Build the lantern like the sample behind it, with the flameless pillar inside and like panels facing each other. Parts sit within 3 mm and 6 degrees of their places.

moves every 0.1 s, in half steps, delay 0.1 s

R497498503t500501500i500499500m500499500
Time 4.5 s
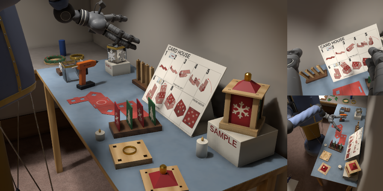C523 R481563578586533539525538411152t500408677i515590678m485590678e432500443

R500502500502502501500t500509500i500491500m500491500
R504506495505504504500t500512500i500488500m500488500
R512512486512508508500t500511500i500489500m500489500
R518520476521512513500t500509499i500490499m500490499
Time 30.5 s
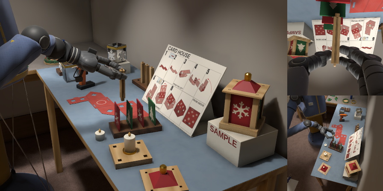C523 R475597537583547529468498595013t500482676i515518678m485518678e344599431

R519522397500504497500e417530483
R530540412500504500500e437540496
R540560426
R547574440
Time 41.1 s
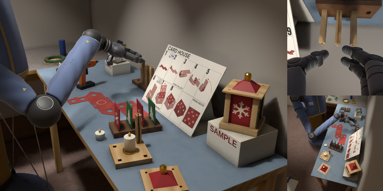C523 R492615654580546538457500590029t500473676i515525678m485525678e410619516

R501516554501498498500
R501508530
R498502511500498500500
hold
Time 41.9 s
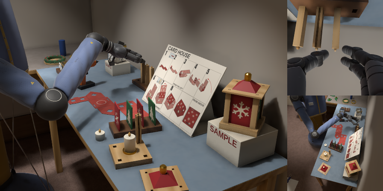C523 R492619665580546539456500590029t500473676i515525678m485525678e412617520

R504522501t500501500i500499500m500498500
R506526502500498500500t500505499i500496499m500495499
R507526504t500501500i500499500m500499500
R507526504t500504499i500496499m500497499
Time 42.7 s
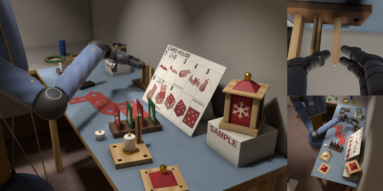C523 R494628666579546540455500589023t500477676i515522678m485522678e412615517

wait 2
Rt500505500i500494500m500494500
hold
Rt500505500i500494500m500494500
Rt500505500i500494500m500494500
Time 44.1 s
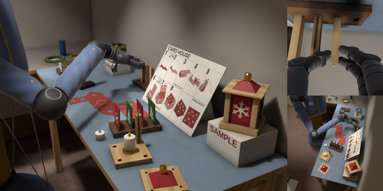C523 R494627665579546540454500589013t500481676i515517678m485517678e412615517

R484444491e496512510
R473424482e493522517
R466410473499502502500e491534535
R460406467e497526546
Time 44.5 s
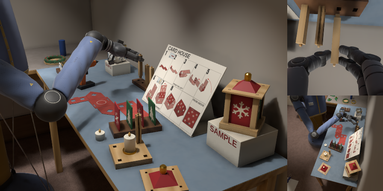C523 R489612661579546541454500589013t500481676i515517678m485517678e410620521

R457410465e517488536
R460418454500504500500e534442506
R465426446e541410477
R468444430499504502500e537386437
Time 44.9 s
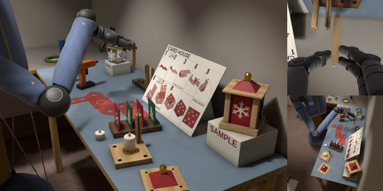C523 R481596653579546540455499589013t500481676i515517678m485517678e413616524

R472460414497504503500e526368395
R476478394497504503500e496402377
R479490381499504502500e465460379
R479498378499504502500e448500383
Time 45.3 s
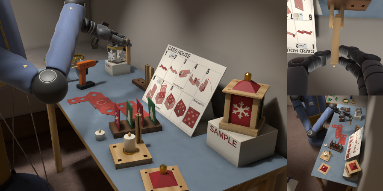C523 R476589633580546538457499590013t500481676i515517678m485517678e417594505

R482500378499504502500e437514389
R481498379
R481500379499504502500
R481498379
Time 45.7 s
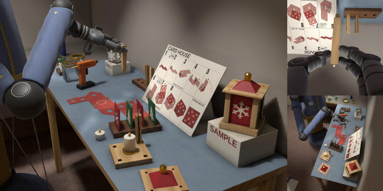C523 R471589603581546536460499592013t500481676i515517678m485517678e401596476

R481498379500504500500
R481498379500504500500
R482498381500504500500
R486498379500504500500
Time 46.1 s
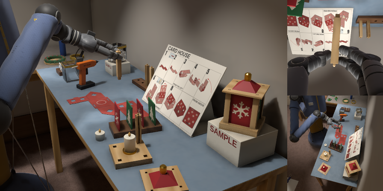C523 R468589580582547534462499593013t500481676i515517678m485517678e386599459

R488498380
R491498380500504500500
R491498380500504500500
R491498380500504500500
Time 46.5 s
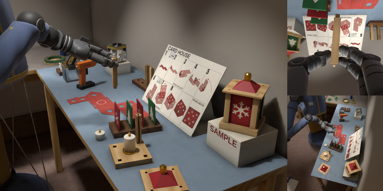C523 R466589553582547532465499594013t500481676i515517678m485517678e361602441

R492498379500504500500
R492498379500504500500
R491498380
R491498380498504499500
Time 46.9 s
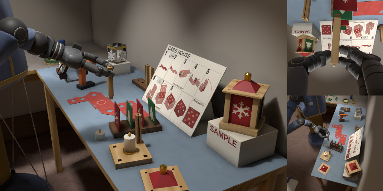C523 R464589526583547530467499594013t500481676i515517678m485517678e337602429

R492500381500504497500
R498514390501504498500
R506530399500504500500
R518552415
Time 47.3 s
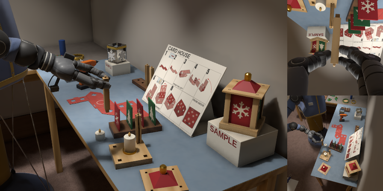C523 R463592501584547528469499595013t500481676i515517678m485517678e314600423

R528574429500504500500
R534588442
R536594449
R530584463
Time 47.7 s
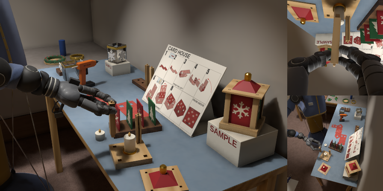C523 R471611484584547527470499595013t500481676i515517678m485517678e304607425

R522570472
R513546485498502499500
R505528494
R502510501
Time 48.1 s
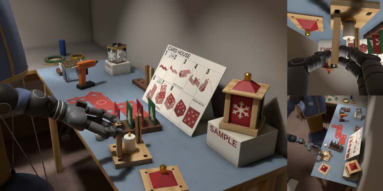C523 R474622480584547526471499596013t500481676i515517678m485517678e302612427

hold
R497498503500502500500
R499496502
hold
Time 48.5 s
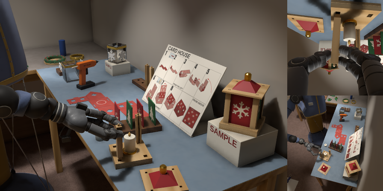C523 R474623479585547526472499596013t500481676i515517678m485517678e302613427

R499498504498502499500
R496500507497504497500
R496500507496504499500
R496498507496504499500
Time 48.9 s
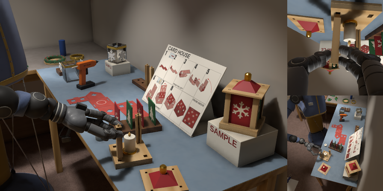C523 R474623480585546523473501596013t500481676i515517678m485517678e301613427

R498498506
hold
hold
hold
R500500503500502500500
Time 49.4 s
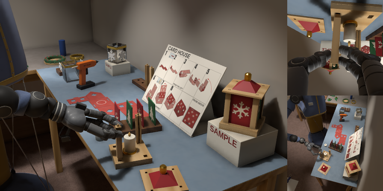C523 R474623480586546522475502597013t500481676i515517678m485517678e301614427

R500504503
R500506503
R499506502
R497506503
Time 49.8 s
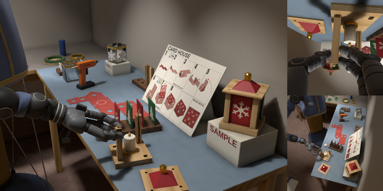C523 R474625480586546521476502597013t500481676i515517678m485517678e301614428

R497506503
R500506503
R500506503
hold
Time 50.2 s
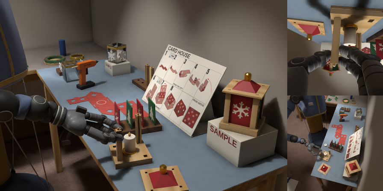C523 R474627480586546521476502597013t500481676i515517678m485517678e300615428

hold
Rt500509496i500493497m500494498
Rt500504499i500497499m500497499
Rt500499500i500501500m500501500
Rt500498500i500502500m500502500
Rt500497500i500503500m500503500
Rt500496500i500504500m500504500
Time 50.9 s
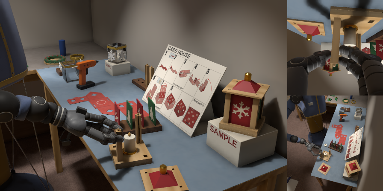C523 R474627480586546521476502597017t500479676i515519678m485519678e300615428

Rt500494500i500506500m500506500
hold
Rm500504500
Ri500502500
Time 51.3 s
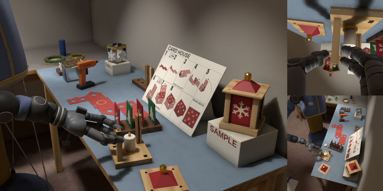C523 R474627480586546521476502597028t500474676i515524678m485524678e300615428

hold
R497494503
R496488502
R493472502
R490458505
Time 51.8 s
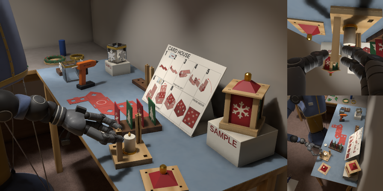C523 R473626480586546521476502597030t500473676i515526678m485525678e300615428

R492452522
R496454544500498500500
R503464572
R509478599500498500500
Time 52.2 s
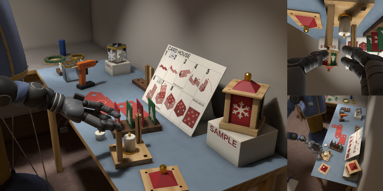C523 R472616489586546522475502597030t500473676i515526678m485525678e305613427

R515488617500498500500
R517494624500498500500
R518496625500498500500
R516496628500496500500
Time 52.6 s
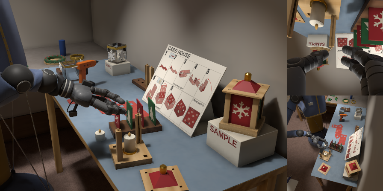C523 R476615514586546523474502596030t500473676i515526678m485525678e322620434

R517496626
R517496626
R517498626500498500500
R517496626500496500500
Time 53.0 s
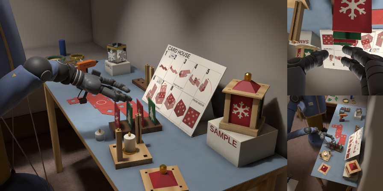C523 R479615537586546524473501596030t500473676i515526678m485525678e336626442

R515498625
R515496625499496502500
R517496626
R517498626500498500500
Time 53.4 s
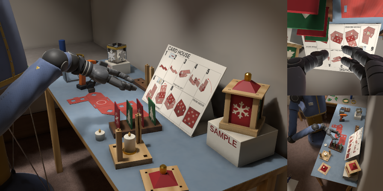C523 R483615567585546526470501595030t500473676i515526678m485525678e362631461

R518498625500498500500
R517496624
R517496626500498500500
R517498626500496500500
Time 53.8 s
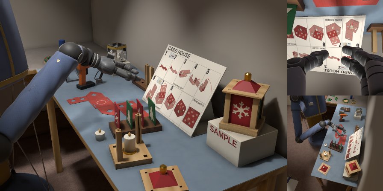C523 R487615590584546527469501595030t500473676i515526678m485525678e375634475

R517498626
R515496625500498500500e559496584
R515496625500498500500
R517496624
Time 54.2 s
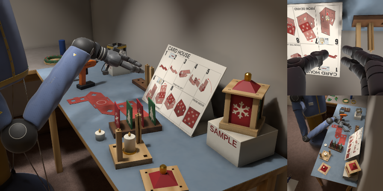C523 R491615617584546528467501595030t500473676i515526678m485525678e389635495

R517500624500498500500
R516500621500496500500
R514506605
R510510586
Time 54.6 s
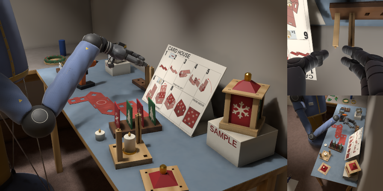C523 R495615643583547529466501594030t500473676i515526678m485525678e400631514

R507512556501498498500
R502514531
R502508510
R500504503
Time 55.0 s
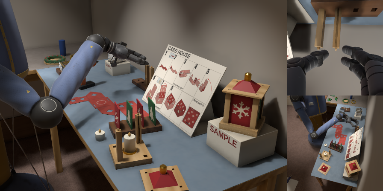C523 R496619654583547530466501594030t500473676i515526678m485526678e406625519

hold
R497498500
hold
hold
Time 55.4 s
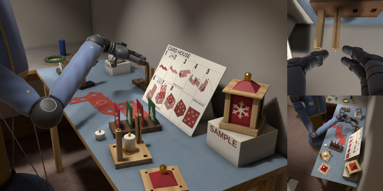C523 R496619654583546531465501594030t500473676i515526678m485525678e407625519

R503504503502500501500t500501500i500499500m500499500
R505512504t500504499i500496499m500496499
R507520504500500503500t500502500i500498500m500498500
R507526504t500504499i500496499m500496499
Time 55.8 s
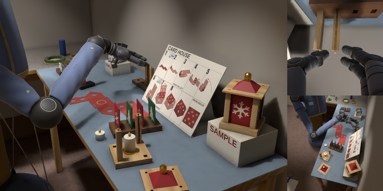C523 R498621654583547531465500594025t500475676i515523678m485523678e407625519

R508528507t500499500i500501500m500501500
R507526504
R506518502t500498501
R503510503
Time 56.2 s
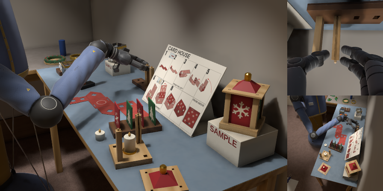C523 R499627654582548531465500594026t500475676i515524678m485524678e407623517

R500504503
hold
hold
Rt500504500i500497500m500497500
Rt500505500i500496500m500496500
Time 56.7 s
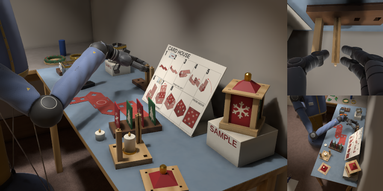C523 R500628654582548531465500594027t500474677i515524678m485524678e408622516

Rt500505500i500496500
Rt500505500i500496500m500496500
Rt500505500i500496500m500496500
Rt500505500i500496500m500496500
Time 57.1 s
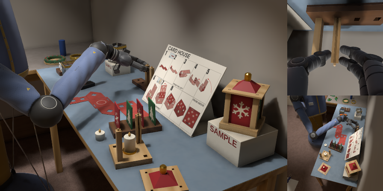C523 R500628654582548531465500594017t500480677i515520678m485520678e408622516

Rt500501500i500501500m500500501
Rt500504498i500498499m500497499
Rt500508496i500494498m500494497
Rt500511495i500491497m500491496
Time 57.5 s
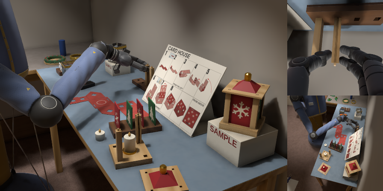C523 R500628654582548531465500594015t500482677i515520678m485520679e408622516

Re505492497
Ri500491497e514474491
R499498502e521458489
Re523450486
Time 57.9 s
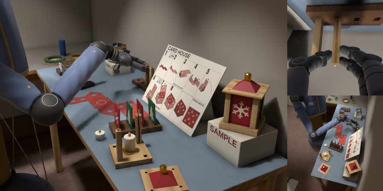C523 R500628654582547531465500594013t500483676i515519678m485519678e409620515

Re523450489
Re522448490
Re522446490
Re522444493
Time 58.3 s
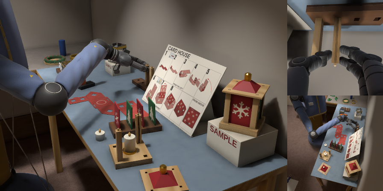C523 R500628655582547531465500594013t500483676i515519678m485519678e414608513

Re521446494
Re520446496
R499500502e520442496
Re520438499
